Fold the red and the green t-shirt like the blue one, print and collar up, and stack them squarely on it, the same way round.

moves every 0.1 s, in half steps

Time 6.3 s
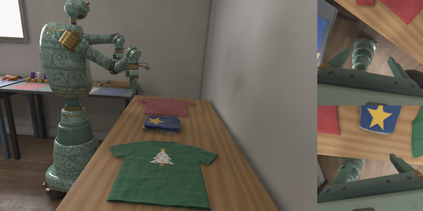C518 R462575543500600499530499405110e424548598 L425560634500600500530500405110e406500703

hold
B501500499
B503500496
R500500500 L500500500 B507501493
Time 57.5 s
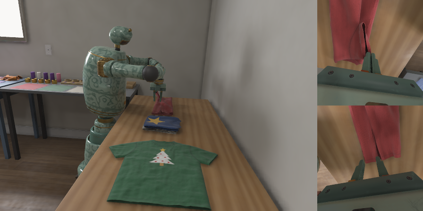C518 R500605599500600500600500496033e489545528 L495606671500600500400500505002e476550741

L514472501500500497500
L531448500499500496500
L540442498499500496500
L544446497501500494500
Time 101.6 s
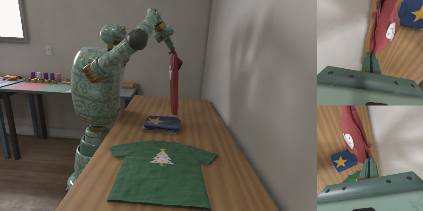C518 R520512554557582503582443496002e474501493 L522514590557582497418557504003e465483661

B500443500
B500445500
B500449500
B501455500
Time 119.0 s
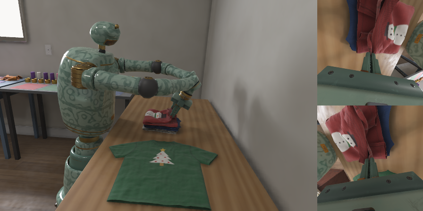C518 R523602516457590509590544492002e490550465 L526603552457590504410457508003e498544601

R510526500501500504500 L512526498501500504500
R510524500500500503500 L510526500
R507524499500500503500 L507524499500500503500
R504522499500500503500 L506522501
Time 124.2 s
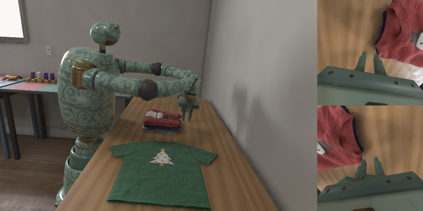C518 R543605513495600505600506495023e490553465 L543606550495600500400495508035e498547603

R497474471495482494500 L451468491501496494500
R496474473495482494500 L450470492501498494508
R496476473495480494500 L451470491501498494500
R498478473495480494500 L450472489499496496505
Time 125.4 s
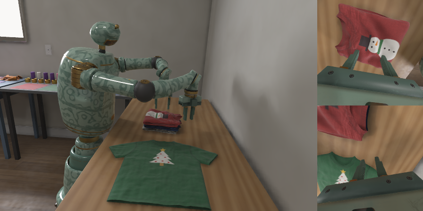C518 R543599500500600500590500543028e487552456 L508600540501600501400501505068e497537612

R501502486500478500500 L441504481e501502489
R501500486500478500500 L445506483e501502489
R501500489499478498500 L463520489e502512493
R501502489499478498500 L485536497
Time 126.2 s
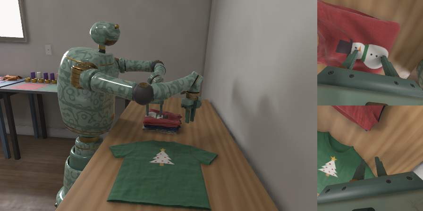C518 R545600494500600500570500571028e486555454 L497612537500600501400500505068e498544608

R503500487502478499500 L500518500
R503500487500478500500 L500518500
R501500489500478500500 L498516501
R501500489500478500500 L498514501
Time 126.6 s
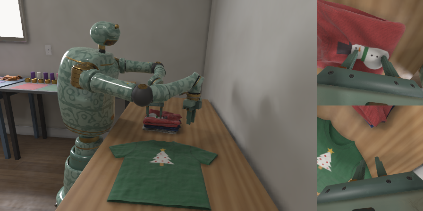C518 R545600492500600500557500582028e485556453 L497615537501600501400501505068e498547608

R503502487500478500500 L498510501
R503502487500476500503 L497508500498500501500
R503502487500476500500
R503500487500480500500
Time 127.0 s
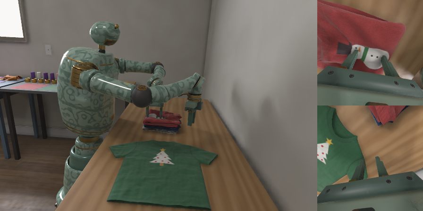C518 R546601489500600500542500591031e485557452 L497616537502600500400502505068e498547608

R501500492499488498500
hold
R500498500500500500500
hold
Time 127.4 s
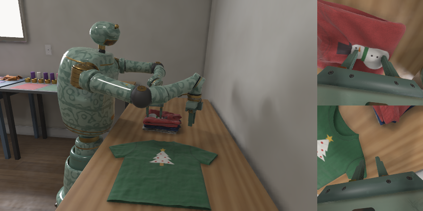C518 R546601488500600500539500592031e485558452 L497616537502600500400502505068e498547608

hold
R500500500
L498506501
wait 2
R501498502500496500500 L498492501
R501498502500494500500 L498476501
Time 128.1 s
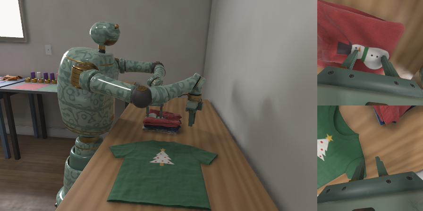C518 R546601488500600500537500593031e485558452 L497614537501600500400501505068e498547609

R501498502500494500500 L498466501
R500498503500494500500 L497460500501498502496
R500498503500494500500 L492456491500490500500
R500500503500494500500 L488454479500482500496
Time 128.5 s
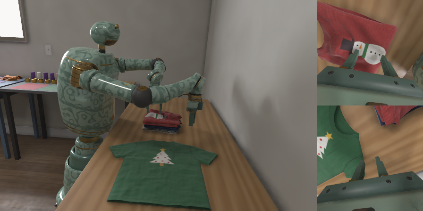C518 R547601489500600500533500594031e485558452 L496606536501600500400501500060e498540608

R501500502500494500500 L485454476501478502500
R501500502500494500500 L487458477500480500500
L490474488500488500500
L495490497
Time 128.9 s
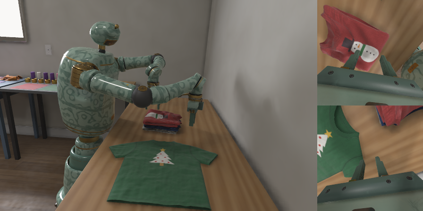C518 R547601489500600500530500595031e485558453 L494598532500600500401500488060e497533604

hold
hold
hold
R498498501500496500500 L491500486500484500497
R500498503500494500500 L483502473500468500495
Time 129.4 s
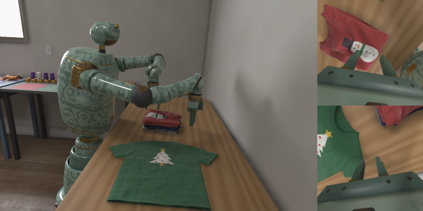C518 R547601489500600500529500596031e485558453 L494599531500600500401500483057e497532602

R501498502502494499500 L481502467500462500500
R501498502500492500500 L482502468500464500497
R500500503500492500500 L480502470500464500500
R501500504499494498500 L479502468498464501497
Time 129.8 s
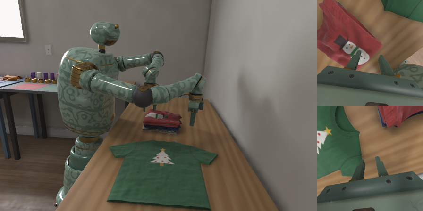C518 R547601490500600500523500597031e486558454 L490599523500600501410500457052e496528594

R501498502499494498500 L479500468500464500500e493490467
R501498502500494500500 L480500470500464500500e493494467
R500498503500494500500 L482502468499464498500e491488466
R500498503500494500500 L481502467499464498495e489488465
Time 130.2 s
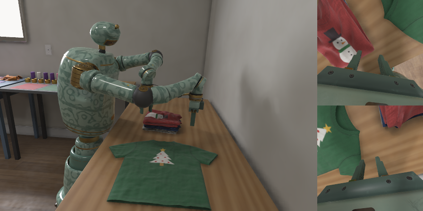C518 R548601490500600500519500598031e486558455 L486600516500600500425501434049e494526586

R500500503500492500500 L479502468500464500500e488486466
R501500502500492500500 L480502470498464501497
R501498502500494500500 L482500468500462500500
R500498503500494500500 L480502470500464500497
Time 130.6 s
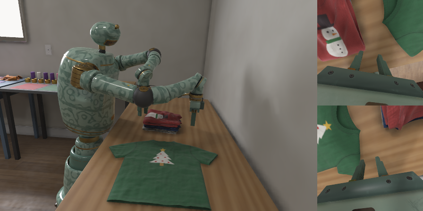C518 R548601490500600500514500599031e486559455 L482600509500600500447501415041e491523578

R500498503502494499500 L479502468500464500500
R501500502502494499500 L480502470500464500500
R501500502500494500500 L482500468500464500500
R500500503500494500500 L482502468500464500495
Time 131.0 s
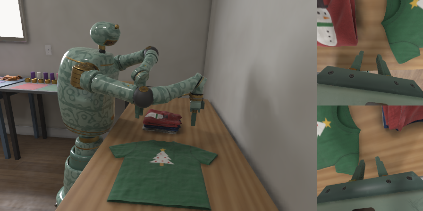C518 R548601491500600500509500600031e486559456 L478601502500600501472501404038e487520570

R500498503500494500500 L479502468498464501500e487502469
R501498502500494500500 L482500471499468498500e492516478
L489500483499480498500
hold
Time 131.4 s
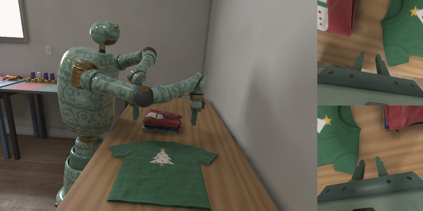C518 R549601491500600500505500600031e486559457 L474601496500600500495500400033e484522564

hold
L500498500500500500500
hold
hold
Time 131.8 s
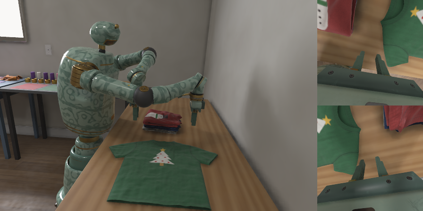C518 R549601491500600500505500600031e486559457 L474601496500600500495500400033e484522564

B500497500
B500491500
B500484500
B500477500
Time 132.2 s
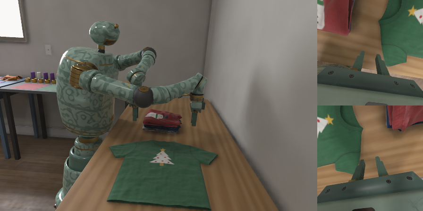C518 R549601488500600500505500600031e486559453 L474601493500600500495500400033e484522561

B500471501
B500465501
B499460501
B499456500
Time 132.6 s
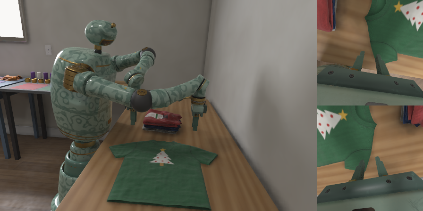C518 R548601473500600500505500600031e486559439 L473601478500600500495500400033e483522546

B500452500
B500448501
B500445501
B499443501
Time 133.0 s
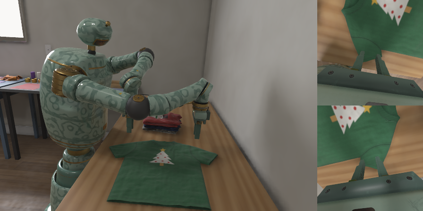C518 R547601451500600500505500600031e485559417 L472601456500600500495500400033e482522524

B499441501
B500440501
B500441501
B499442501
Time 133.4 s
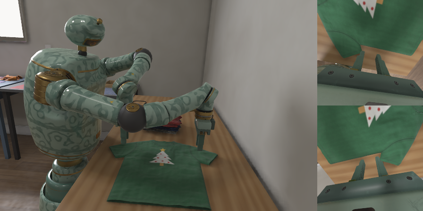C518 R546601425500600500505500600031e483559391 L471601430500600500496500400033e480522498

B499444500
B500446500
B500449501
B500453501
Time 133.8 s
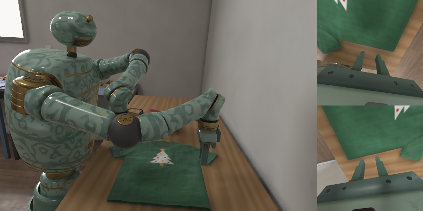C518 R544601402500600500504500600031e482559367 L470601406500600500496500400033e479522475

B500457501
B499462500
B499467500
B500473500
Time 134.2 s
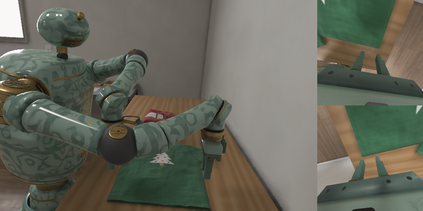C518 R543601385500600500504500600031e481559350 L469601389500600500496500400033e478522458

B500480501
B500486500
R498498504 B500492500
hold
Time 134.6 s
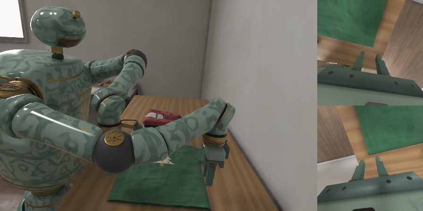C518 R543601378500600500504500600031e481559344 L469601383500600500496500400033e478522451

hold
hold
hold
hold
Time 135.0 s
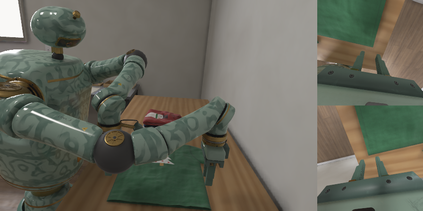C518 R543601379500600500504500600031e481559344 L469601383500600500496500400033e478522451

R500512503 L498514501e508520504
R501528504 L500530503e514538504
R503540503 L501540502e511540501
R501542504 L500546503
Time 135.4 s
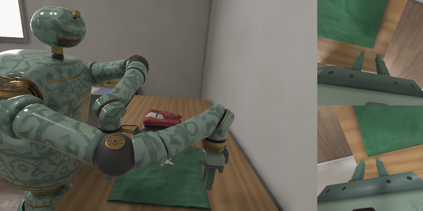C518 R544606379500600500504500600031e481562345 L469607383500600500496500400033e480528451

R499548506 L498552504
R502550506 L501554504500502500500
R505550506 L501552504e507546499
R502546506499502498500 L500548503e509556505
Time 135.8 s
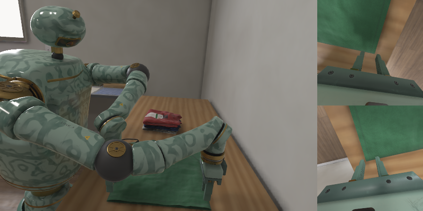C518 R544617380499600500504500600031e480567348 L469618384500600500495500400033e481536451

R501540504 L500542503e508558506
R500532503 L500534503e506550511
R500522503 L498524501
R500512500 L500514500
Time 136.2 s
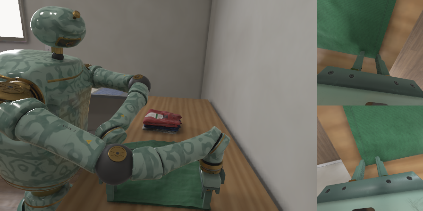C518 R545625381500600500505500600031e480570349 L469626385500600500495500400033e482547452

R500508500 L499508498
R498508501 L497508500
R498506501 L498506501
hold
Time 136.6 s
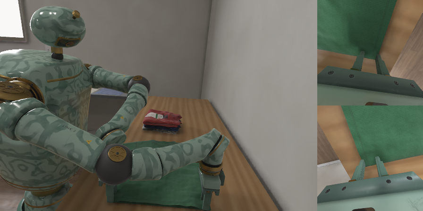C518 R545626381500600500505500600031e479571350 L469627385501600500495500400033e482547452

hold
R498504501 L500504503
R498504504500500500495 L499504506500500500494
R499504506 L499504506
R501504507501500502492 L499504508501500502490
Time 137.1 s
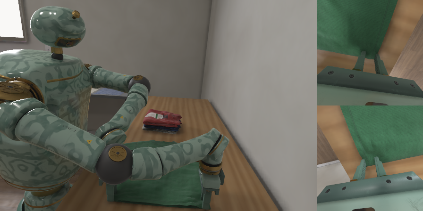C518 R545626382500600499505501600020e480571350 L469627385501600500495500400023e482547452

R499504506
R499504506502500499495 L501504507501500502493
R498504507 L499504508
R499504506500500500495 L499504508500500500494
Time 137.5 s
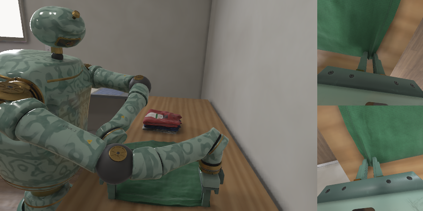C518 R545626383501600500505500600011e480571351 L469627386500600500495500400011e483547453

R499504506 L501504507
R499504508501500502497 L501504507500500500497
L501504507
R499504506500500500497 L501504507
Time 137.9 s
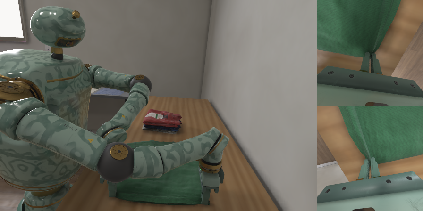C518 R545626384500600500505500600004e480571352 L469627387500600499495499400006e484547454

hold
R500504503500500500503
R498504501500500500495 L500504503503500500495
hold
